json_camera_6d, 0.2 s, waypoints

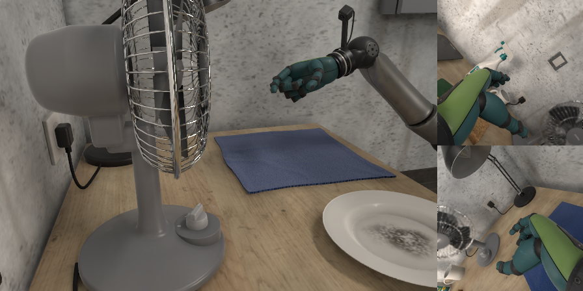R 150 -120 673, -46 55 -70, -84 0 55, 42, tips 15 7 125, 15 84 125, 6 44 75, -10 40 66, -21 39 60. L 197 59 150, -81 -24 53, 58 -25 78, 96, tips 15 12 123, 21 -106 124, 4 -106 125, -13 -107 122, -28 -104 102. Camera 325, -1 -93 -37
{"right": {"position": [0.150, -0.120, 0.673], "rotation": [-0.302, -0.833, -0.463, -0.836, -0.001, 0.548], "gripper": 0.042, "thumb": [0.015, 0.007, 0.125], "index": [0.015, 0.084, 0.125], "middle": [0.006, 0.044, 0.075], "ring": [-0.010, 0.040, 0.066], "little": [-0.021, 0.039, 0.060]}, "left": {"position": [0.197, 0.059, 0.150], "rotation": [0.058, -0.938, -0.340, 0.578, -0.246, 0.778], "gripper": 0.096, "thumb": [0.015, 0.012, 0.123], "index": [0.021, -0.106, 0.124], "middle": [0.004, -0.106, 0.125], "ring": [-0.013, -0.107, 0.122], "little": [-0.028, -0.104, 0.102]}}

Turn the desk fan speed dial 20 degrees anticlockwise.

{"right": {"position": [0.122, -0.094, 0.636], "rotation": [-0.373, -0.756, -0.538, -0.779, -0.060, 0.624], "gripper": 0.042, "thumb": [0.015, 0.008, 0.124], "index": [0.015, 0.084, 0.125], "middle": [0.006, 0.044, 0.074], "ring": [-0.010, 0.040, 0.066], "little": [-0.021, 0.039, 0.060]}, "left": {"position": [0.197, 0.059, 0.150], "rotation": [0.058, -0.938, -0.340, 0.579, -0.246, 0.777], "gripper": 0.096, "thumb": [0.015, 0.012, 0.123], "index": [0.021, -0.106, 0.124], "middle": [0.004, -0.106, 0.125], "ring": [-0.013, -0.107, 0.122], "little": [-0.028, -0.104, 0.102]}}
